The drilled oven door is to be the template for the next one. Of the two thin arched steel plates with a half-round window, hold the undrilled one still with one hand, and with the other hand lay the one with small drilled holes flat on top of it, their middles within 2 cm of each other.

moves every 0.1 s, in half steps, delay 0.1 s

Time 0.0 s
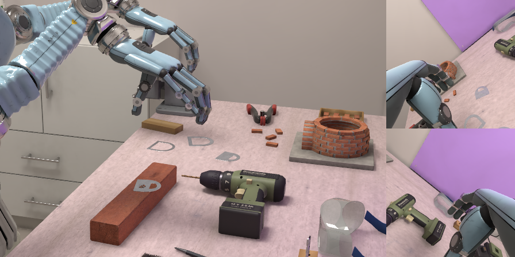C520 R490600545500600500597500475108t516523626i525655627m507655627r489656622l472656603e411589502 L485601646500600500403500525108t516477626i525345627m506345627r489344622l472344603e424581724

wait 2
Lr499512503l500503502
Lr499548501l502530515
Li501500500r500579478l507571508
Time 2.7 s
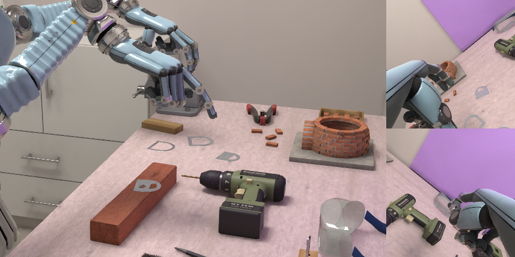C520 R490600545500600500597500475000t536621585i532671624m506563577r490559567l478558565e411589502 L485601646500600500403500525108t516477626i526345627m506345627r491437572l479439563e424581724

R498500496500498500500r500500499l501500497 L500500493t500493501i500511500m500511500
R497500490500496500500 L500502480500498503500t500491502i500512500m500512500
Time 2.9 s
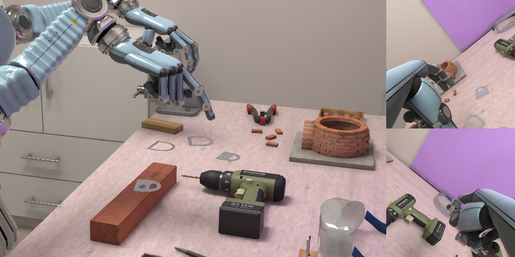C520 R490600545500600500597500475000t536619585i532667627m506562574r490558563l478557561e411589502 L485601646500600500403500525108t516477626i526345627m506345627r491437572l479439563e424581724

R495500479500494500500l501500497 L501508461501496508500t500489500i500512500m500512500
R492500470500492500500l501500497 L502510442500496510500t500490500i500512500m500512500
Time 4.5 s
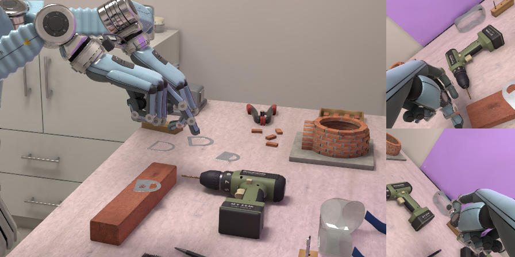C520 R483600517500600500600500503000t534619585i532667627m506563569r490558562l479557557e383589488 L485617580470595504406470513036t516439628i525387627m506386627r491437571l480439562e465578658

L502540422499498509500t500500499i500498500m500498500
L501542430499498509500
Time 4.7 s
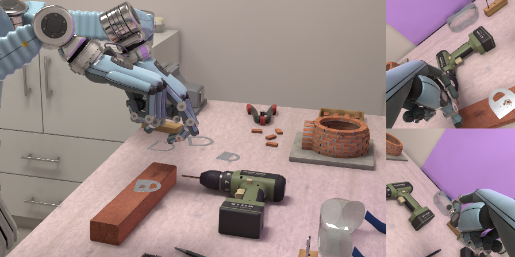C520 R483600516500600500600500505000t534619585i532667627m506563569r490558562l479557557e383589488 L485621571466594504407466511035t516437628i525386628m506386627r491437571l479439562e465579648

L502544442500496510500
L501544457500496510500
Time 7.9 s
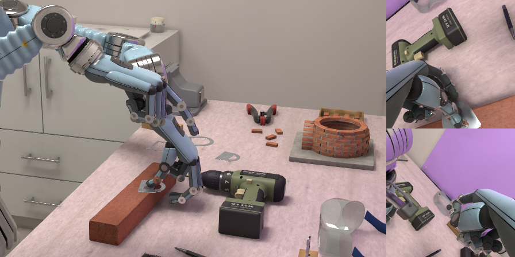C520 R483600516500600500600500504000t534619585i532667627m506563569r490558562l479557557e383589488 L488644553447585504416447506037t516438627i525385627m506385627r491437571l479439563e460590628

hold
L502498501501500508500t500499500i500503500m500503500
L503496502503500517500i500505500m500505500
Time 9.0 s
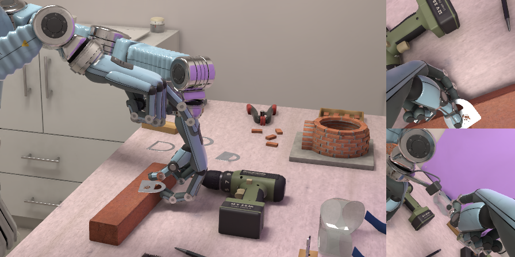C520 R483600516500600500600500504000t534619585i532667627m506563569r490558562l479557557e383589488 L487643553419558506442418504025t516438627i526398627m507397627r491437571l479439563e452584610

Li500505500m500505500
Li500505500m500505500
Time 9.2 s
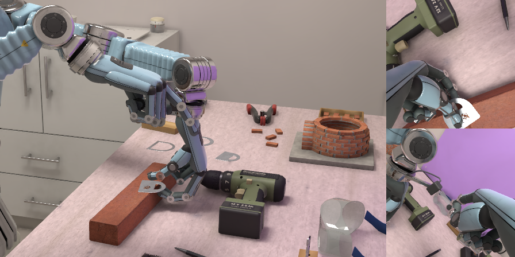C520 R483600516500600500600500504000t534619585i532667627m506563569r490558562l479557557e383589488 L487643553418557506443418504021t516438627i526401627m507400627r491437571l479439563e449582606

Lt500503499i500505500m500505500
Lt500495500i500500499m500501500l501500500
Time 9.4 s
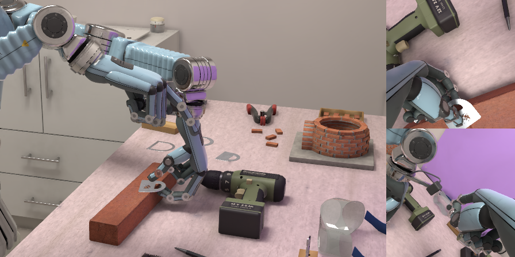C520 R483600516500600500600500504000t534619585i532667627m506563569r490558562l479557557e383589488 L487643554418557506443418504017t516437628i526404627m507403627r491437571l479439563e449582607

Lt500489500i500500499m500501499r499500498l501500498
Lr500501496l501500496
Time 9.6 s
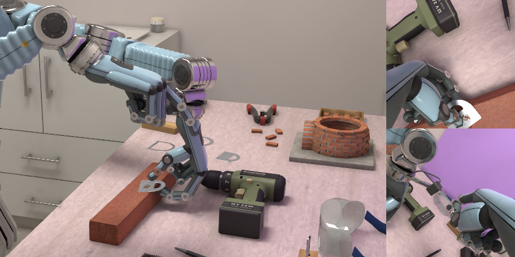C520 R483600516500600500600500504000t534619585i532667627m506563569r490558562l479557557e383589488 L487643553418557506443418504016t516436629i526404627m507404627r491437571l479439562e449582607

Lt500491496i500502500m500502499
Lr500500496l501500497
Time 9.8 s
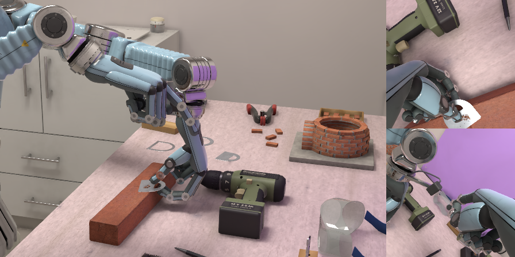C520 R483600516500600500600500504000t534619585i532667627m506563569r490558562l479557557e383589488 L487643553418557506443418504007t516428628i526404626m507404626r491438569l479439560e449582607

Lt500498499i500502501m500502501r499499503l501500504
Lt500497500i499504498m499504498
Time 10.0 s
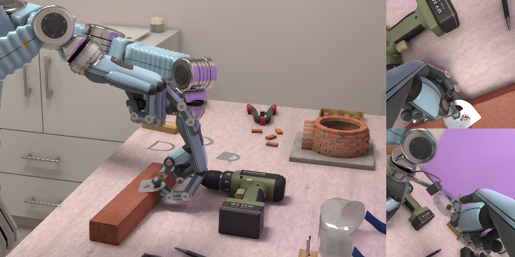C520 R483600516500600500600500504000t534619585i532667627m506563569r490558562l479557557e383589488 L487643553418557506443418504002t516424625i526406627m507405626r491438567l479439558e449582607

Li498504498m499504498
Li499504498m499504498
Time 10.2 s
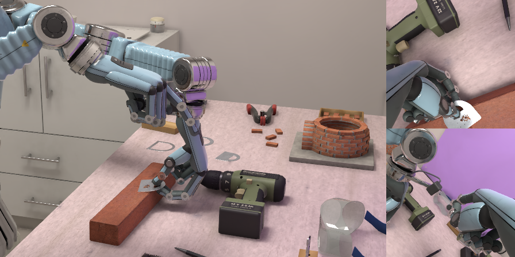C520 R483600516500600500600500504000t534619585i532667627m506563569r490558562l479557557e383589488 L487643554418557506443418504000t516424626i525408626m507407626r490437571l479439562e449582607

Lt500497499i499504498m499504498
Li499504498
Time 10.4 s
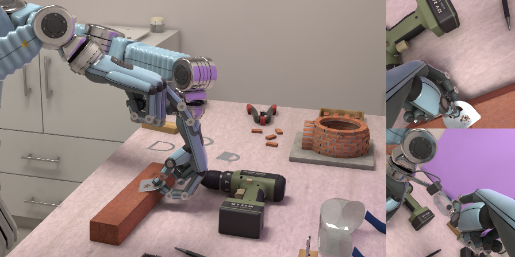C520 R483600516500600500600500504000t534619585i532667627m506563569r490558562l479557557e383589488 L487643554418557506443418504000t516423626i524409625m506409625r490437572l479439563e449582607

Li499504498m500504498
Li499504498m500504498
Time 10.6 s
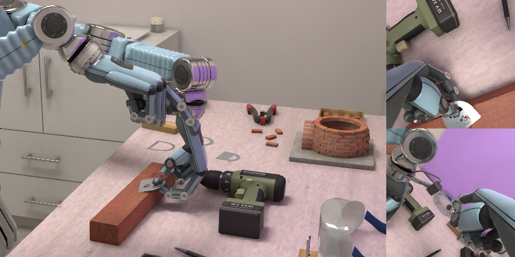C520 R483600516500600500600500504000t534619585i532667627m506563569r490558562l479557557e383589488 L487643553418557506443418504000t516422626i524411624m505410624r490437572l479439563e449582607

hold
Li499504498m500504498
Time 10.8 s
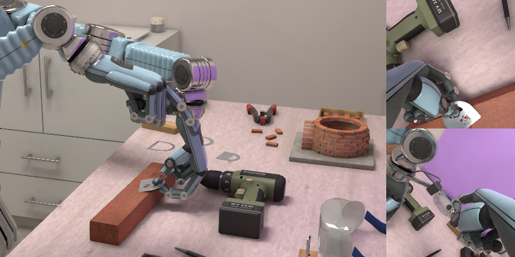C520 R483600516500600500600500504000t534619585i532667627m506563569r490558562l479557557e383589488 L487643554418557506443418504000t516422626i524411624m506411624r490437572l479439563e449582607

hold
hold
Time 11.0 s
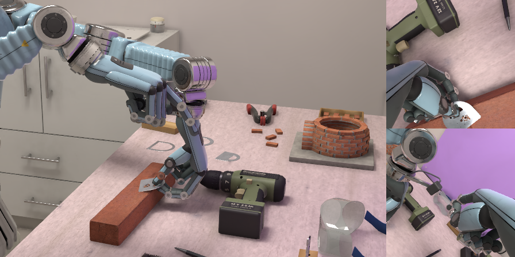C520 R483600516500600500600500504000t534619585i532667627m506563569r490558562l479557557e383589488 L487643554418557506443418504000t516423626i524412624m506412624r490437572l479439563e449582607

hold
L500492500
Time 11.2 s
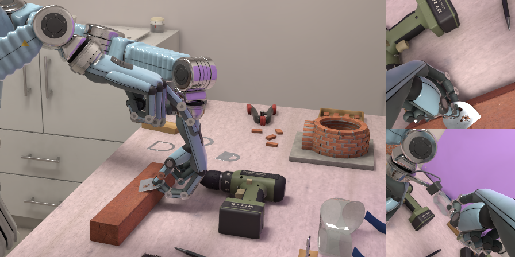C520 R483600516500600500600500504000t534619585i532667627m506563569r490558562l479557557e383589488 L487643554418557506443418504000t516423626i524412624m506412624r490437572l479439563e449582607

L503484500
L503472500
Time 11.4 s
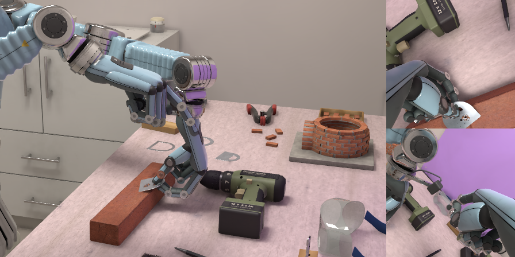C520 R483600516500600500600500504000t534619585i532667627m506563569r490558562l479557557e383589488 L487642553418557506443418504000t516423626i524412624m506412623r490437572l479439563e449582606

L503462502
R503502512500498500500 L511460515498504496500
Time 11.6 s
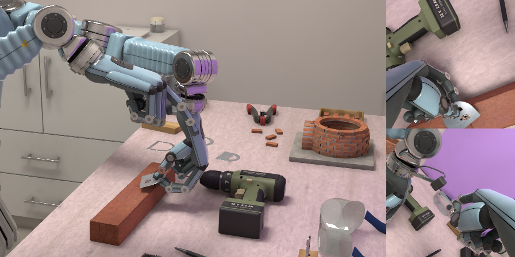C520 R483600516500600500600500504000t534619585i532667627m506563569r490558562l479557557e383589488 L487638553418557506443418504000t516423626i524412624m506412623r490437572l479439563e448579605

R505504523 L518466530496508492500
R509508539500496500500 L525470547494514491500
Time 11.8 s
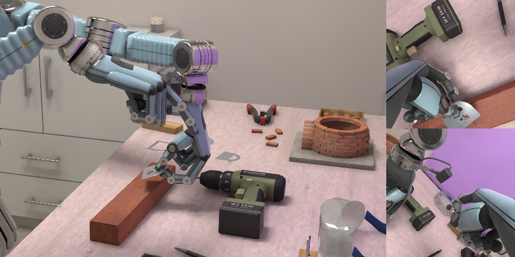C520 R483601517500600500600500505000t534619585i532667627m506563569r490558562l479557557e383589488 L489634555420560507441420506000t516423626i524412624m506412623r490437572l479439563e451578608

R512512555500494500500 L535466564492520487500
R516520573500492500500 L543470580492524484500
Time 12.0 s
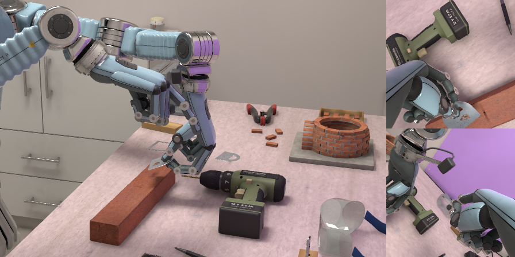C520 R484602522500600500600500507000t534619585i532667627m506563569r490558562l479557557e385590489 L492631561423563511438423512000t516423626i524412624m506412623r490437572l479439563e457580618

R522524590500492500500 L548478591490526483500e534504610
R525526599500494500500 L548482591490526483500
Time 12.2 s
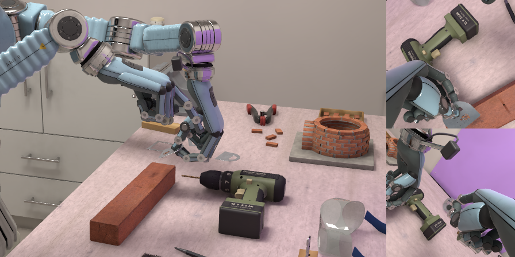C520 R486604531500600500600500510000t534619585i532667627m506563569r490558562l479557557e390592491 L498628570429569515434428521000t516423626i524412624m506412623r490437572l479439563e462581629

R524526601500494500500 L548486588490526483500
R524530601500492500500 L549492589488526482500
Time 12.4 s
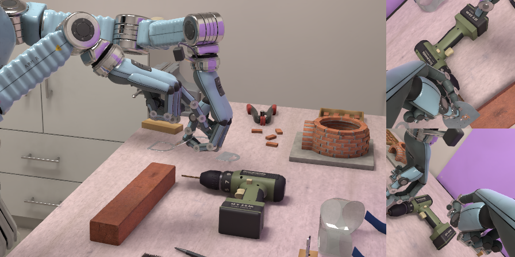C520 R489607542500600500599500512000t534619585i532667627m506563569r490558562l479557557e396594494 L504627581436574519432433530000t516423626i524412624m506412623r490437572l479439563e464581642

R525530599500492500500 L548496591488526482500
R523532598500492500500 L548498591490526483500
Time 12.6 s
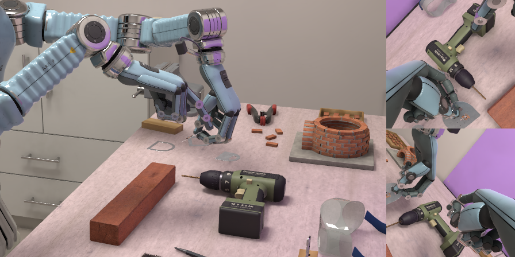C520 R492611553499600500599501515000t534619585i532667627m506563569r490558562l479557557e403597499 L509626591444580522431440540000t516423626i524412624m506412623r490437572l479439563e465583652

R523532598501492498500 L549502589491524481500
R523534598501492498500 L548510588491524481500
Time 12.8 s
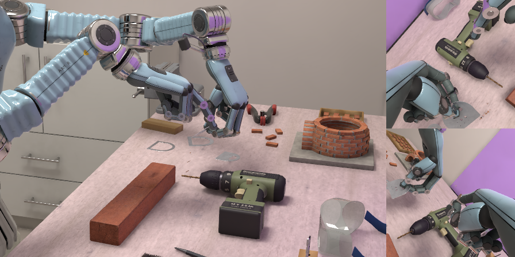C520 R495614564499600500598501518000t534619585i532667627m506563569r490558562l479557557e410599504 L515627601452584524431446549000t516423626i524412624m506412623r490437572l479439563e465584662

R523538598501492498500 L546516590490526483500
R523540595501492498500 L544522586488526482500e480516569
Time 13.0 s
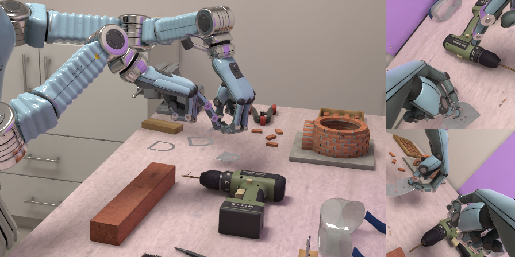C520 R498618575500600500598500521000t534619585i532667627m506563569r490558562l479557557e416602510 L521628610460588525433453557000t516423626i524412624m506412623r490437572l479439563e463586670

R522542592500492500500 L536530573490526480500
R522544590500492500500 L526534556491524481500
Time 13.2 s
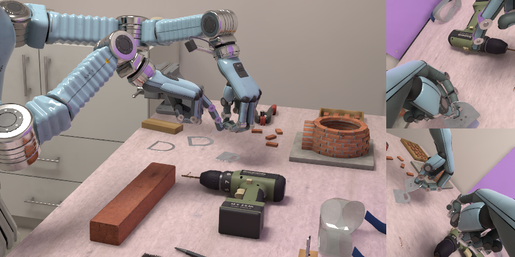C520 R500623585499600500597500524000t534619585i532667627m506563569r490558562l479557557e421605517 L526631620469592525436461566000t516423626i524412624m506412623r490437572l479439563e461588678

R521548581501492498500 L517534534492520484500
R517550569501492498500 L507528517494516488500
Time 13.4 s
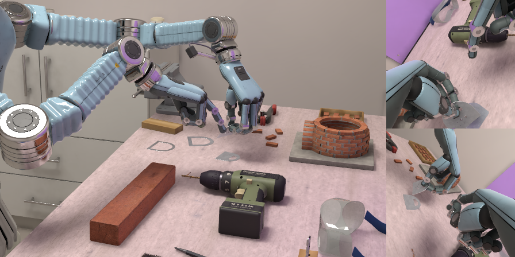C520 R503629597499600500596501528000t534619585i532667627m506563569r490558562l479557557e426608527 L530636625479595523440469574000t516423626i524412624m506412623r490437572l479439563e458592685

R511548550501492498500 L501516506
R507544535501494498500
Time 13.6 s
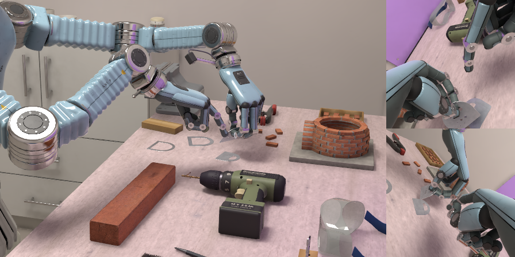C520 R504634603499600500595501530000t534619585i532667627m506563569r490558562l479557557e427610530 L530638626482596523442471576000t516423626i524412624m506412623r490437572l479439563e457593686

R504538518501494498500e497514508
R503528507e496508499 L498498499
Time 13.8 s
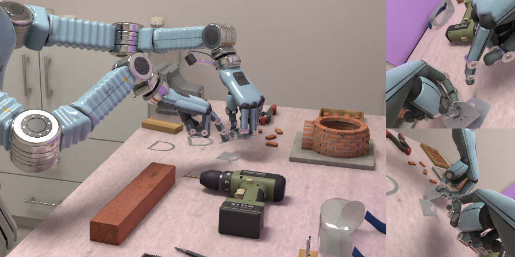C520 R505638606500600500595500532000t534619585i532667627m506563569r490558562l479557557e427612533 L530638626483596523442471576000t516423626i524412624m506412623r490437572l479439563e457594686

R500514500
hold
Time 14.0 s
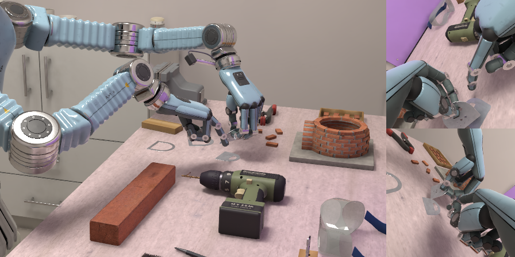C520 R505641606500600500594500533000t534619585i532667627m506563569r490558562l479557557e427613533 L530638626482596523442471576000t516423626i524412624m506412623r490437572l479439563e457594686

hold
hold
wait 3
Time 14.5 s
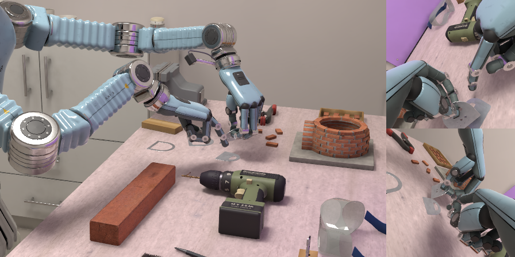C520 R505641606500600500594500533000t534619585i532667627m506563569r490558562l479557557e427613533 L530638626482596523442471576000t516423626i524412624m506412623r490437572l479439563e457594686

hold
R492508511 L497502498
R485518521 L494504498502500501500
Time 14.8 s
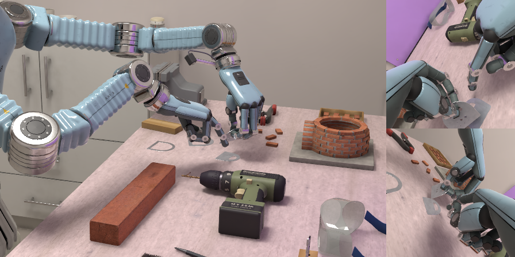C520 R505641606500600500594500533000t534619585i532667627m506563569r490558562l479557557e427613533 L530638626482596523442471576000t516423626i524412624m506412623r490437572l479439563e457594686

R483526524 L494506498505502503500
R484530523 L495508497505502503500
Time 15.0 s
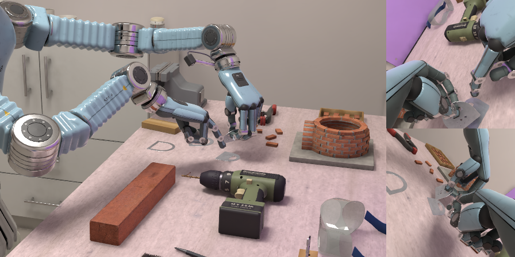C520 R503644609500600500594500533000t534619585i532667627m506563569r490558562l479557557e427615534 L529639626482595524442470576000t516423626i524412624m506412623r490437572l479439563e457594686

R488530516 L497510498505500503500
R493526510 L498510499505500503500
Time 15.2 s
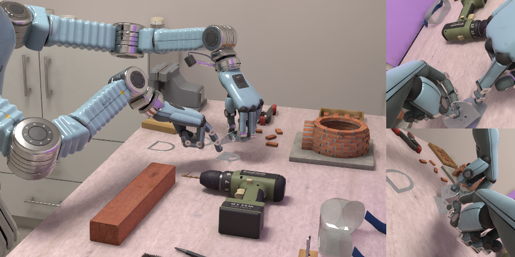C520 R502647612500600500594500533000t534619585i532667627m506563569r490558562l479557557e426617535 L529640626480595526443467576000t516423626i524412624m506412623r490437572l479439563e458594685

R497520505 L498510499506500502500
R499514502 L498512499506500502500
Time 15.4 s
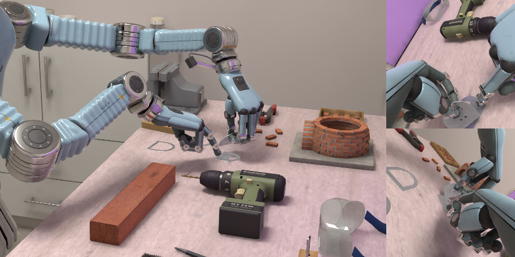C520 R501650612500600500594500533000t534619585i532667627m506563569r490558562l479557557e425619536 L529641626479594528444465575000t516423626i524412624m506412623r490437572l479439563e458594684

R499508502 L498510499505500503500
R498506499 L500510497505502503500
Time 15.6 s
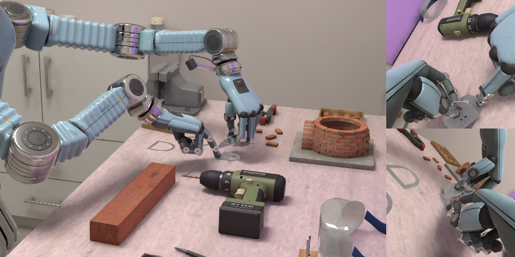C520 R501651613500600500594500533000t534619585i532667627m506563569r490558562l479557557e425620537 L529643626478593530444463574000t516423626i524412624m506412623r490437572l479439563e459594683

R498504499 L500508497503502502500
L500510500503500502500
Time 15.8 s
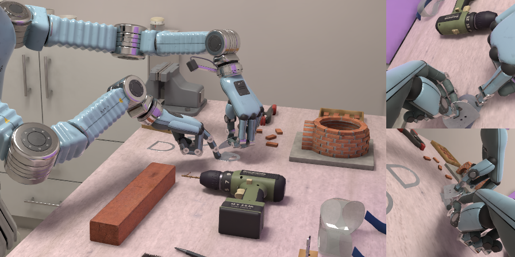C520 R501652612500600500594499533000t534619585i532667627m506563569r490558562l479557557e425620537 L529644625477592532445461574000t516423626i524412624m506412623r490437572l479439563e459594681

Ri500499500 L500512500
L500512500
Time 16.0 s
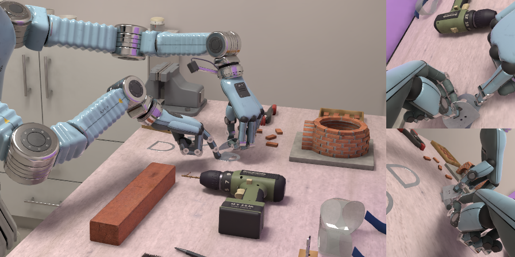C520 R501652613501600500594499533000t534619585i532668627m506563569r490558562l479557557e424620536 L529645626476592533445460573000t516423626i524412624m506412623r490437572l479439563e459594680

L499510502
L499508502
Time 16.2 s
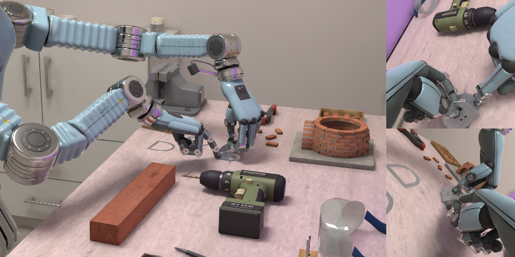C520 R501652612501600501594499533000t534619585i532668626m506563569r490558562l479557557e424620536 L529646625476591533445460573000t516423626i524412624m506412623r490437572l479439563e459595680

Ri500498501
hold
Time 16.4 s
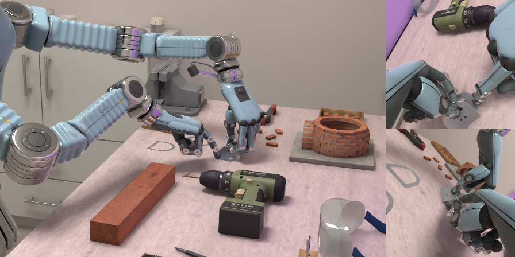C520 R501652612501600500594499533000t534619585i532668626m506563569r490558562l479557557e424620536 L529647626476592533445460573000t516423626i524412624m506412623r490437572l479439563e459595680

hold
L501498498t500499499i500501499m500501499
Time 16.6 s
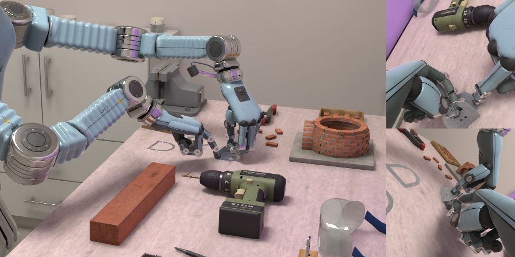C520 R501652612501600500594499533000t534619585i532667626m506563569r490558562l479557557e424620536 L529647626476592533445460573000t516423626i524412624m506412623r490437572l479439563e459595680

Ri500498502 L501496498t500501500i500501500m500501500l500499500
L498494499t500502500i500498500m500498500l500499500
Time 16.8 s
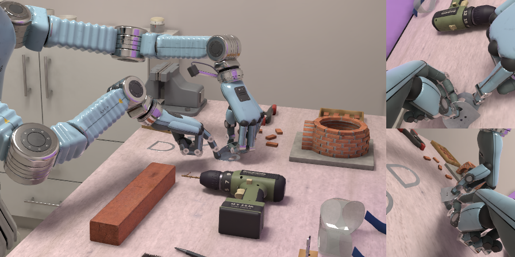C520 R501652613501600500594499533000t534619585i532667626m506563569r490558562l479557557e424620536 L529647625476592533445460573000t516423626i524412623m506412623r490437572l479439563e459595680

L497494500t500504501i500496500m500496500l501500500
L499492502497500498500t500502500l501501500
